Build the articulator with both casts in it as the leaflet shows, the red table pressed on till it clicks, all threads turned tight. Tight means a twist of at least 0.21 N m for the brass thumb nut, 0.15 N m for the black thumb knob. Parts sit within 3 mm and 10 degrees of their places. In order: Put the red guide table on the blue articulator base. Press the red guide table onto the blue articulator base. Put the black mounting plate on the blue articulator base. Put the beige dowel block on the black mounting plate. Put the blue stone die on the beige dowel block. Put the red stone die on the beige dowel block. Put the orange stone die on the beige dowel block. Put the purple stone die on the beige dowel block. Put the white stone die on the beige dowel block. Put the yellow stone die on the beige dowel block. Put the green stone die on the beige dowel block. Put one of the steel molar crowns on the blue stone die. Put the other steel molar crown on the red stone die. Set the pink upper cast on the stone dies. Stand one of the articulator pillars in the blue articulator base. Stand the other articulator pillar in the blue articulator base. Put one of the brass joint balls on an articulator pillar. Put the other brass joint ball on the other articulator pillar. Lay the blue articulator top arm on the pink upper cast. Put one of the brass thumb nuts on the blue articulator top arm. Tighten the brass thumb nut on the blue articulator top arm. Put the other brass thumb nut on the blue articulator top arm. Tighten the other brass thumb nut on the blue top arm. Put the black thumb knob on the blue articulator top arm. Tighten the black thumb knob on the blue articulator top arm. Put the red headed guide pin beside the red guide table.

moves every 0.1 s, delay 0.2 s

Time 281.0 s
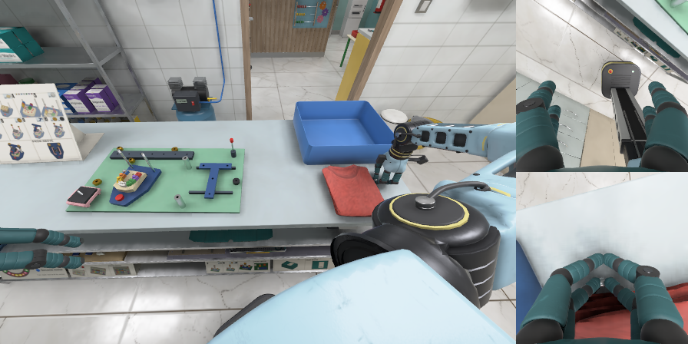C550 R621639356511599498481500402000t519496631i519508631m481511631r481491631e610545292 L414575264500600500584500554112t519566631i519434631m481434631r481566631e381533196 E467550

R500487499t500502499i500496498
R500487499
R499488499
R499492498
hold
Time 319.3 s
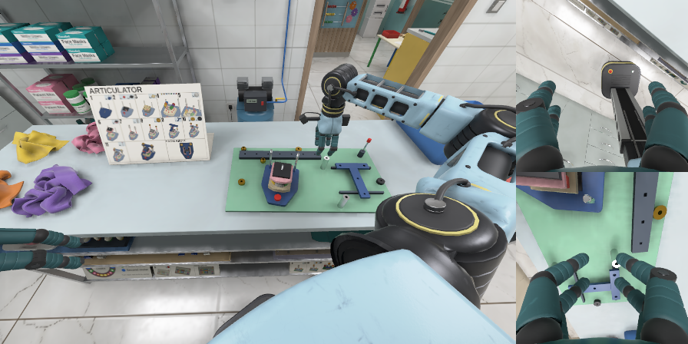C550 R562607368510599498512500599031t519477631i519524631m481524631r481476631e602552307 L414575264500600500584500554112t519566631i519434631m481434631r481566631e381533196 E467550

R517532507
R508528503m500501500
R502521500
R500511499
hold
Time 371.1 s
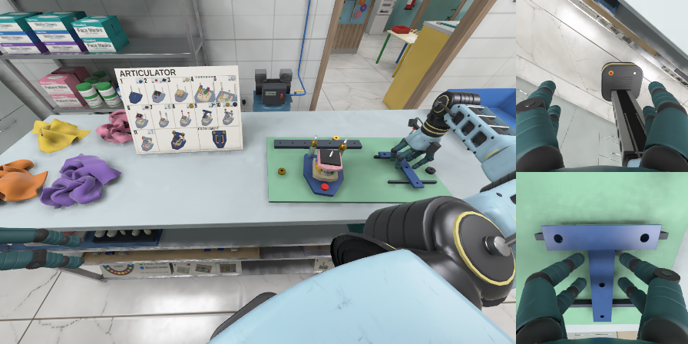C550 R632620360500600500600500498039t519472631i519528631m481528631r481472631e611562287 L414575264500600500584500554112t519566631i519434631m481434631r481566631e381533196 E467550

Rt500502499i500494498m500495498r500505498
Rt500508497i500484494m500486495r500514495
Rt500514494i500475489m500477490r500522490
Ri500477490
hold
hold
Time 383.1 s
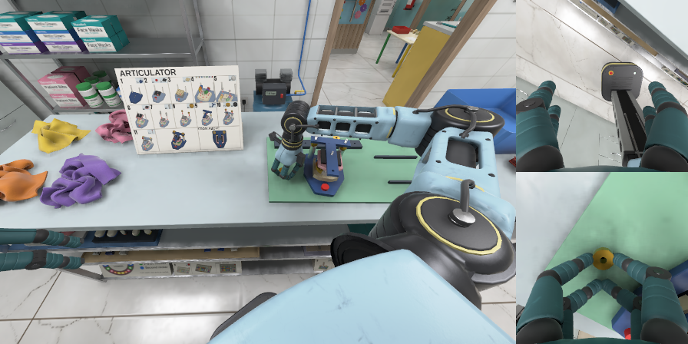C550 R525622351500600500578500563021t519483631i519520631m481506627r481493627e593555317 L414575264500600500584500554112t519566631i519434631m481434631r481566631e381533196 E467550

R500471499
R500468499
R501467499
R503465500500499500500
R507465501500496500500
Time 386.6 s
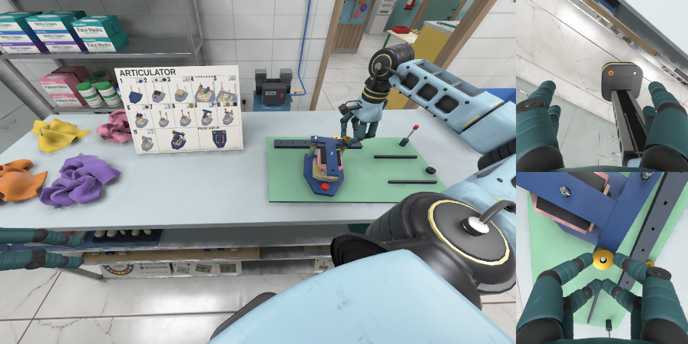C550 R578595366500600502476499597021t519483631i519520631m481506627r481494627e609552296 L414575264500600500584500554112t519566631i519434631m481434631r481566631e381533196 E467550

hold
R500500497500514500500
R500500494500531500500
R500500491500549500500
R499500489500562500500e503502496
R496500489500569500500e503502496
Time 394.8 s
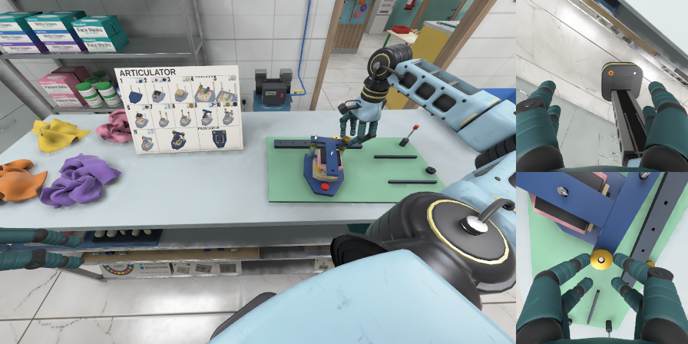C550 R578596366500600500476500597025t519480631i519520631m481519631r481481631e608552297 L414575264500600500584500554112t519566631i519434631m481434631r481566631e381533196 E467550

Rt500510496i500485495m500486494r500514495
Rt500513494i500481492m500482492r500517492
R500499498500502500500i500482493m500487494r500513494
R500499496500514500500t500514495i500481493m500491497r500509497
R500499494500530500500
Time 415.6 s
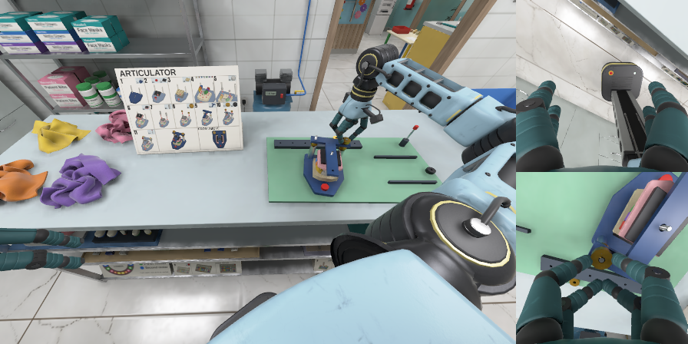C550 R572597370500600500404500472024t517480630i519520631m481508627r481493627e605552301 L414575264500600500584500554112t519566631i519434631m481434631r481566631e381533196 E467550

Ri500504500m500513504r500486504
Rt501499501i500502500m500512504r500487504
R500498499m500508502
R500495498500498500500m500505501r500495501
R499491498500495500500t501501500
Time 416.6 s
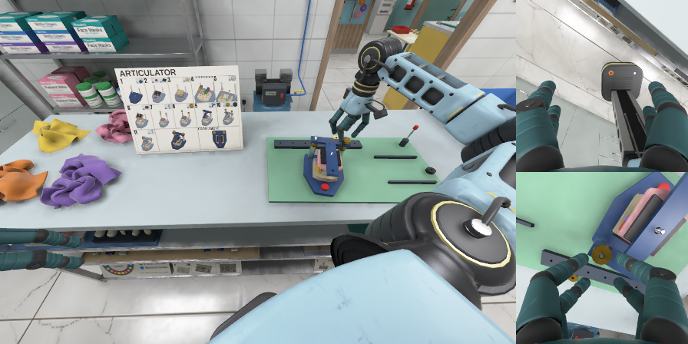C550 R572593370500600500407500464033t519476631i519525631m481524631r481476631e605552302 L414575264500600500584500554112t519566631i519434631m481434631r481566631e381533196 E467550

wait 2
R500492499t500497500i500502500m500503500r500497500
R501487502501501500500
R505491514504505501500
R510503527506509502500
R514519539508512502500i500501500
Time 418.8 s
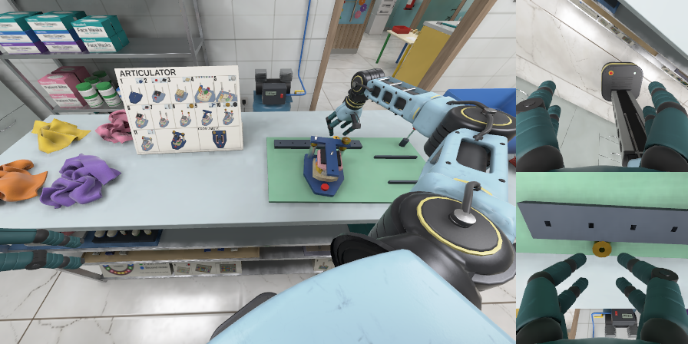C550 R583616403499597524400500497038t519473631i519527631m481527631r481473631e596554314 L414575264500600500584500554112t519566631i519434631m481434631r481566631e381533196 E467550

R500515499
R500510498
hold
hold
hold
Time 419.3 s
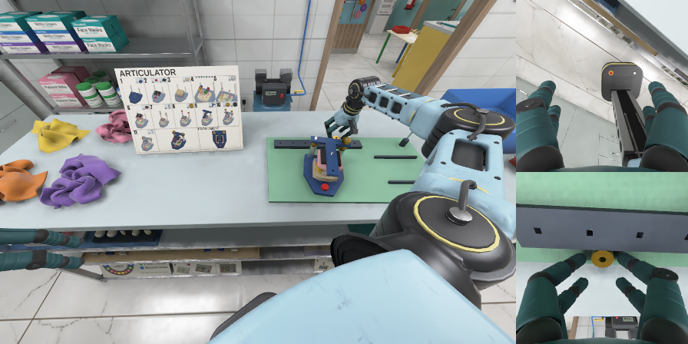C550 R583621403499597524400500497038t519473631i519527631m481527631r481473631e595555314 L414575264500600500584500554112t519566631i519434631m481434631r481566631e381533196 E467550

R499499499
hold
Rt500512500i500488500m500489500r500512500
hold
Rt500506500i500494500m500494500r500506500
Rt500502499i500494498m500495499r500505499
Rt500505497i500489496m500493497r500507497
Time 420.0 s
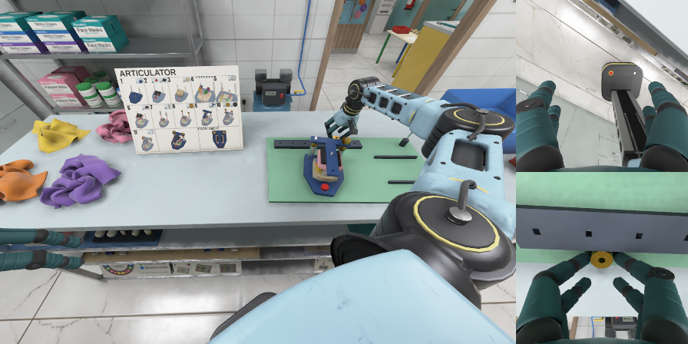C550 R583621403499597524400500497023t519481632i519521632m481519631r481482631e595555314 L414575264500600500584500554112t519566631i519434631m481434631r481566631e381533196 E467550

Rt500507497i500487495m500490496r500510496
Rt500510497i500485495m500489496r500511496
Rt500509498m500493498r500507498
hold
Rr500501500
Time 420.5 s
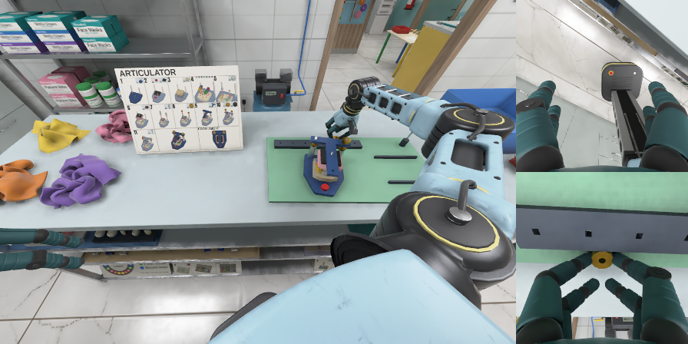C550 R583621403499597524400500497021t519482630i519519631m481509627r481492627e595555314 L414575264500600500584500554112t519566631i519434631m481434631r481566631e381533196 E467550

hold
hold
R500491499
R499482498
R496471496500497500500t500507498i500488497m500502501r500498501
R491463492500492500500t500504499i500492498m500505502r500495502
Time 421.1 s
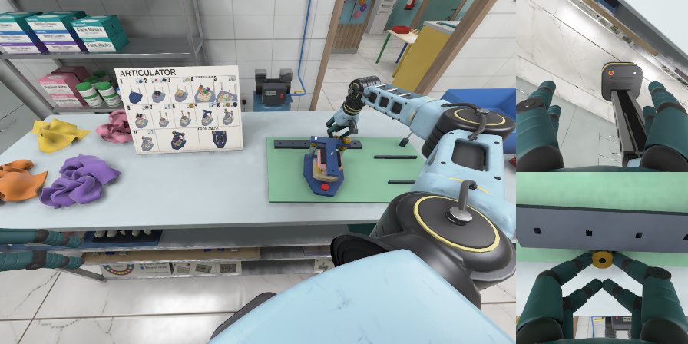C550 R583619403499597524400500497021t519482631i519519631m481507627r481493627e595555314 L414575264500600500584500554112t519566631i519434631m481434631r481566631e381533196 E467550

R480459485500482500500t500505498i500491497m500504501r500496501
R468459476500471500500t500506498i500489496m500501500r500499500
R456461467500459500500t500508497i500487496m500498499r500503499
R447464460500450500500t500509497i500486495m500495498r500505498
R442466455499445500500t500510497i500484495m500494498r500505498
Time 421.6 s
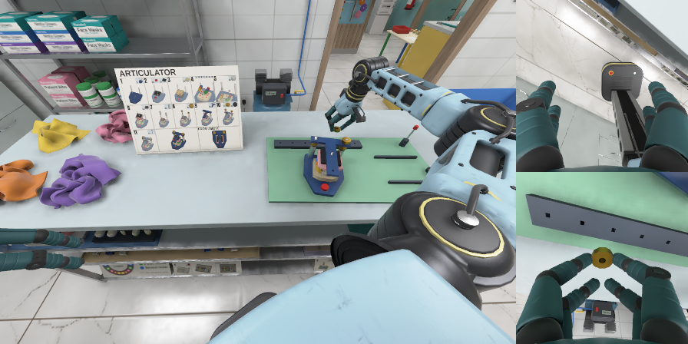C550 R573603396492597524406501467021t519482631i519519631m481510628r481490628e600552309 L414575264500600500584500554112t519566631i519434631m481434631r481566631e381533196 E467550

R441468453499444500500i500483494m500494498r500505498
R444469454499446500500t500510496r500504498
R450473457499450501500
R462484466499462501500
R475495477499474501500
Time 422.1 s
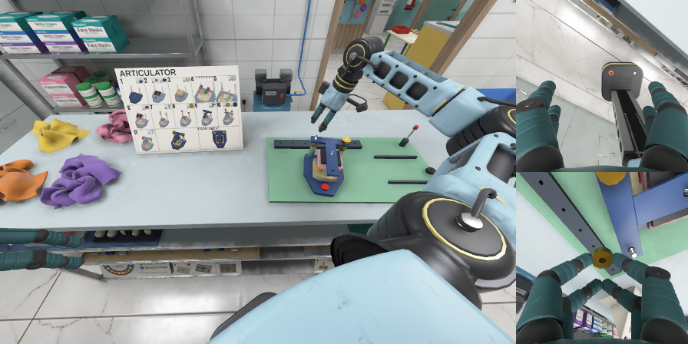C550 R549589378479597512457501410021t519482630i519519631m481506627r481493627e601551308 L414575264500600500584500554112t519566631i519434631m481434631r481566631e381533196 E467550

R487500488
R494501494499494500500t500508498i500485495m500499500r500501500
Rt500505499i500490497m500504502r500496502
Rt500504499i500492497m500506502r500495502
hold
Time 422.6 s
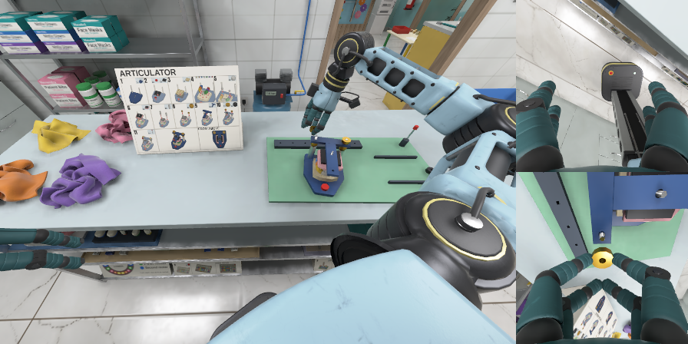C550 R542588372476597506479500402021t519482631i519519631m481507628r481493628e600551309 L414575264500600500584500554112t519566631i519434631m481434631r481566631e381533196 E467550

hold
R506502498m500501500
R510504497499500501500
R511508497
R509509497
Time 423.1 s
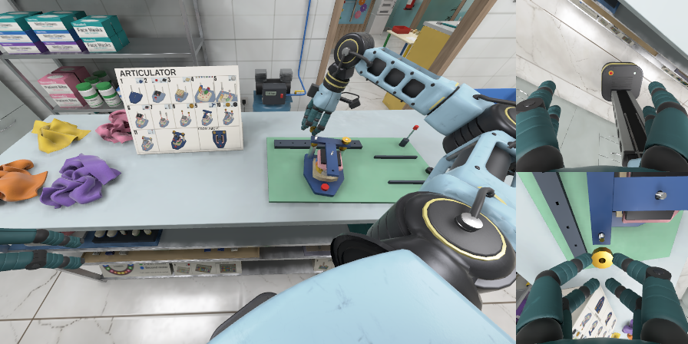C550 R544589372476597505479500402022t519482631i519519631m481512629r481489629e601551308 L414575264500600500584500554112t519566631i519434631m481434631r481566631e381533196 E467550

R505509498
R502508498
R500508499
R500508499
hold
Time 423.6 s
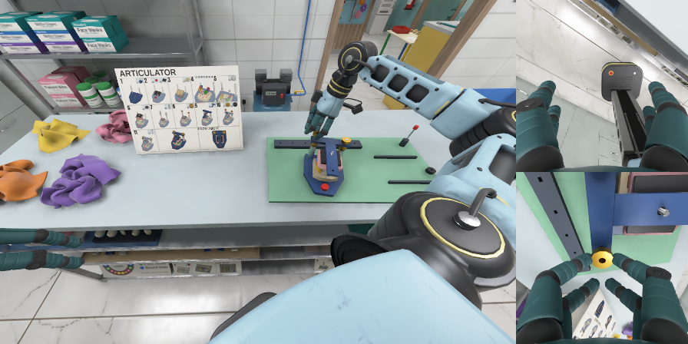C550 R546593371476597504479499402022t519482631i519519631m481512629r481489629e602551306 L414575264500600500584500554112t519566631i519434631m481434631r481566631e381533196 E467550

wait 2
Rt500503499i500494498
Rt500501500i500498500
Rt500499500i500501500m500501500r500499500
Rt500497500i500503500m500504500r500496500
Rt500495500i500505500m500505500r500495500
Rt500496500i500504500
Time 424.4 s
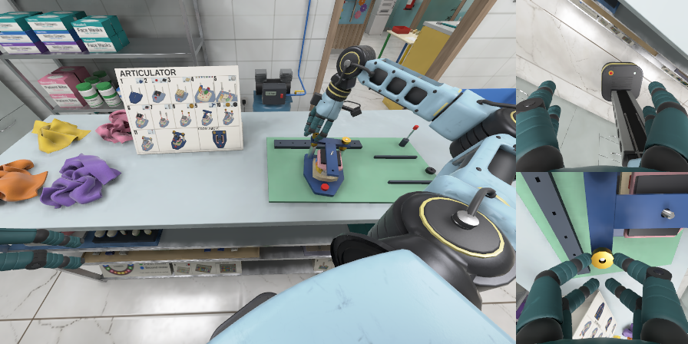C550 R546595371476597504479499402025t519480631i519521631m481513629r481488629e602551306 L414575264500600500584500554112t519566631i519434631m481434631r481566631e381533196 E467550

Rt500498500i500501500m500506501r500494501
Rm500506502r500493502
R500498498m500506502
R500494498r500495501
R500489498500500498500m500503501
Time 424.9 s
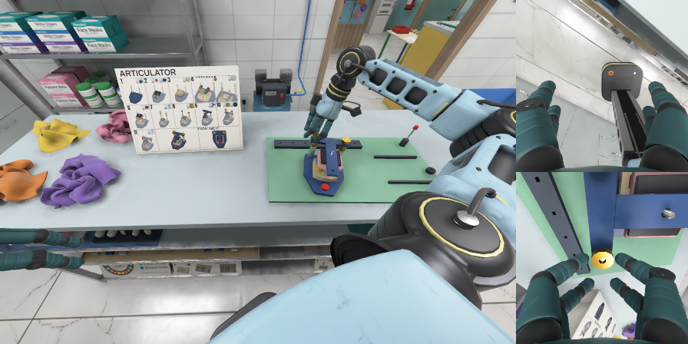C550 R546595371476597504479499402031t519476631i519524631m481520630r481480630e602551306 L414575264500600500584500554112t519566631i519434631m481434631r481566631e381533196 E467550

R498489499498500491500
R497493499497500483500
R496497500496500481500m500501500
R497500500497500483500
R498500499498500489500
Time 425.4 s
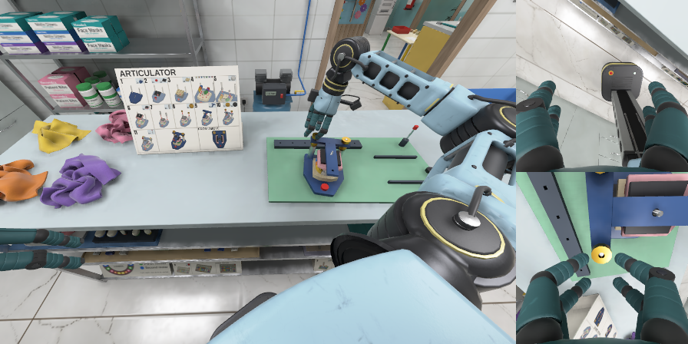C550 R546592371490599501479499402031t519477631i519524631m481523631r481477631e598551312 L414575264500600500584500554112t519566631i519434631m481434631r481566631e381533196 E467550

hold
hold
hold
hold
hold
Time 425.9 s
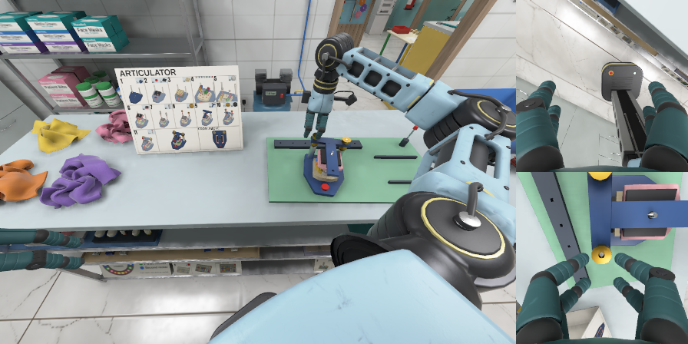C550 R545592371500600499479499402031t519477631i519524631m481524631r481477631e595552315 L414575264500600500584500554112t519566631i519434631m481434631r481566631e381533196 E467550

hold
R500499498500498500500
R500500496500486500500
R500500494500471500500
R501501492500454500500
R502501490500442500500
R504501489501434500500
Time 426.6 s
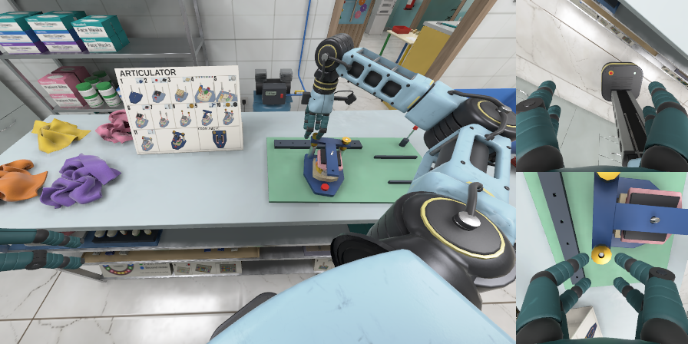C550 R545592370500600499500499400031t519477631i519524631m481524631r481477631e596552314 L414575264500600500584500554112t519566631i519434631m481434631r481566631e381533196 E467550

R506501489501431500500
R508502491500431500500
R510502492500431500500
R510501495500431500500
R511501497500430500500
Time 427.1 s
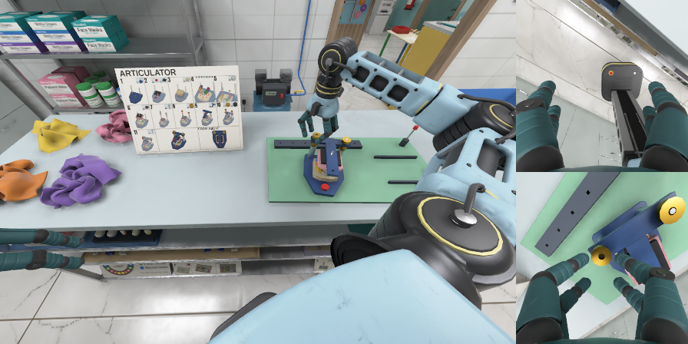C550 R548593366500600500583500444031t519477631i519524631m481524631r481477631e599552311 L414575264500600500584500554112t519566631i519434631m481434631r481566631e381533196 E467550

R511502499500430500500
R511502501500431500500
R510502503500431500500
R509501506500431500500
R507501507500430500500
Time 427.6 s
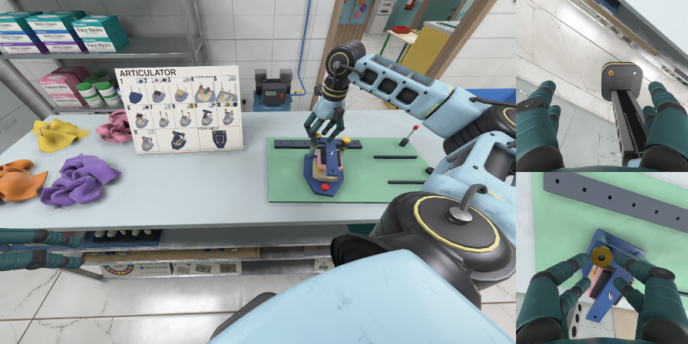C550 R552594366500600500590500543031t519477631i519524631m481524631r481477631e601551308 L414575264500600500584500554112t519566631i519434631m481434631r481566631e381533196 E467550

R505501508500430500500
R503501509500430500500
R501502510500432500500
R500502509500440500500
R499501507500451500500
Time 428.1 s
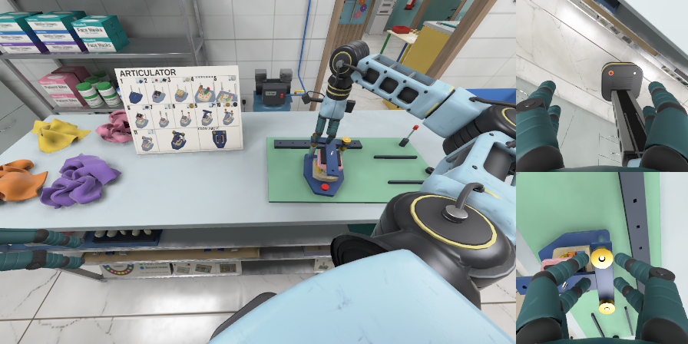C550 R555595370500600500508500600031t519477631i519524631m481524631r481477631e600552309 L414575264500600500584500554112t519566631i519434631m481434631r481566631e381533196 E467550

R499500503501469500500
hold
hold
R500499499500499500500
hold
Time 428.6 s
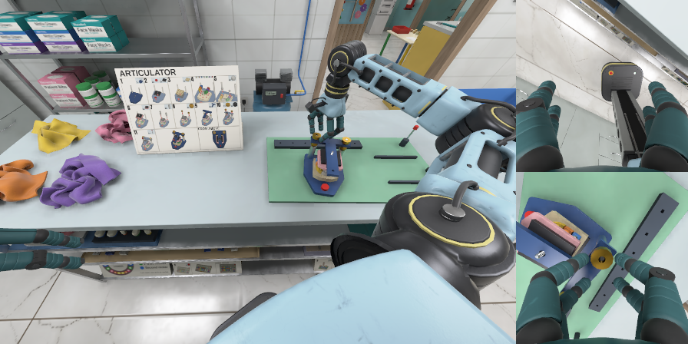C550 R555596372500600500455500589031t519477631i519524631m481524631r481477631e599552310 L414575264500600500584500554112t519566631i519434631m481434631r481566631e381533196 E467550

hold
hold
Rt500504500i500495500m500495500r500504500
hold
Rt500504500i500495500m500495500r500504500
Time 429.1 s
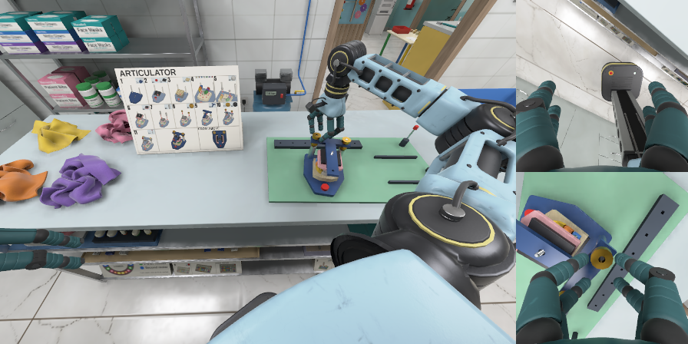C550 R554596372500600500454500589030t519477631i519523631m481523631r481477631e599552311 L414575264500600500584500554112t519566631i519434631m481434631r481566631e381533196 E467550

Rt500504500i500499500m500496500r500504500
Rt500502499i500495498m500496499r500503499
Rt500507498i500487496m500490496r500510497
Rt500511496i500480492m500484493r500516494
Rt500512496i500480492m500484493r500515494
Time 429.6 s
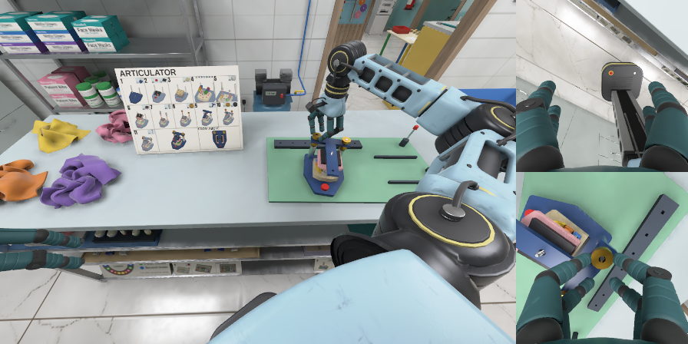C550 R554596372500600500454500589023t519481631i519520631m481516630r481483630e599552311 L414575264500600500584500554112t519566631i519434631m481434631r481566631e381533196 E467550

R500499497500508500500t500513495i500479492m500488495r500512495
R501499495500522500500r500507497
R501499492500539500500m500494498
R501499490500555500500
R499499488500566500500
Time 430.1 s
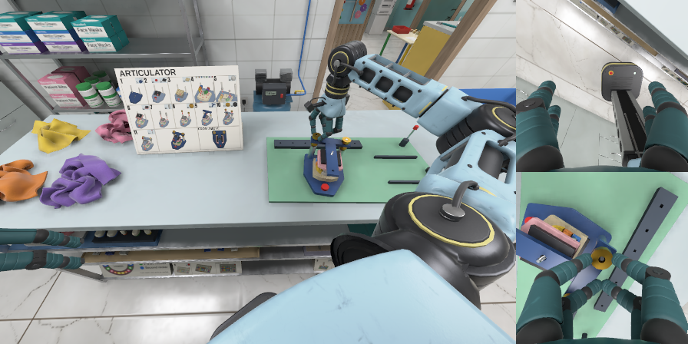C550 R555596371500600500475500597021t519482630i519519631m481505626r481493627e599552310 L414575264500600500584500554112t519566631i519434631m481434631r481566631e381533196 E467550

R497499488500571500500
R495499488500573500500
R493499490500573500500
R491499492500573500500
R489499494500573500500
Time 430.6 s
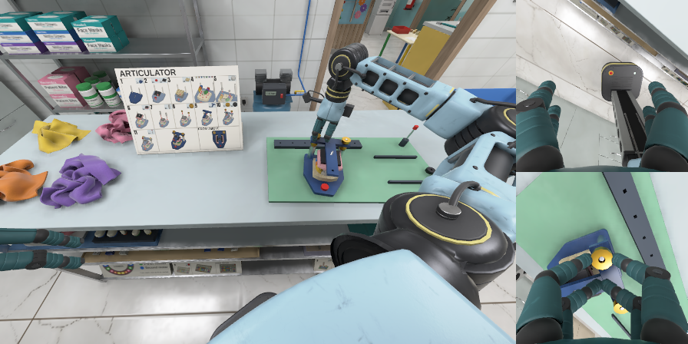C550 R553596367500600500570500572021t519482630i519518631m481505627r481493627e601551308 L414575264500600500584500554112t519566631i519434631m481434631r481566631e381533196 E467550

R489499496500573500500
R488499498500573501500
R489499501500573501500
R489499504500573500500
R491499506500573500500
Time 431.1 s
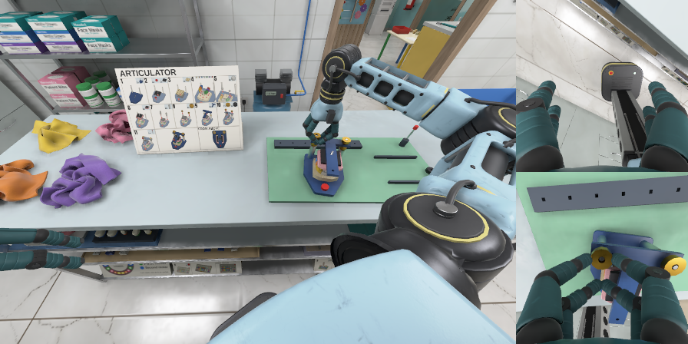C550 R549596366500600500596500471021t519482630i519519631m481505627r481493627e600552310 L414575264500600500584500554112t519566631i519434631m481434631r481566631e381533196 E467550

R492499508500573500500
R494499509501573500500
R497499510501573500500
R499499511500573500500e494500508
R502499511500573500500e494500507
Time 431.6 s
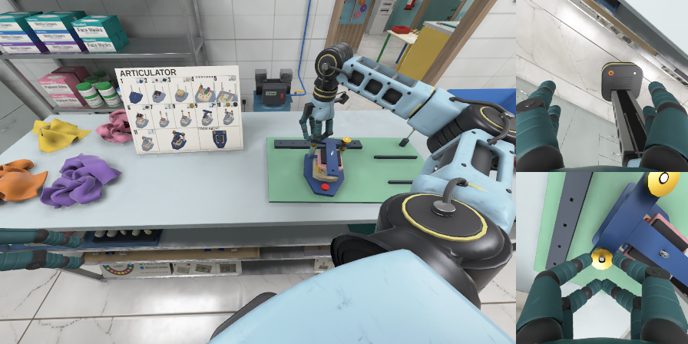C550 R546596369500600500519500402021t519482630i519519631m481505627r481493627e596554313 L414575264500600500584500554112t519566631i519434631m481434631r481566631e381533196 E467550

R504499510500573500500e495500506
R506499508500573499500e497501504
R508499507500573499500e499500502
R510499505500573499500
R511499502501573500500
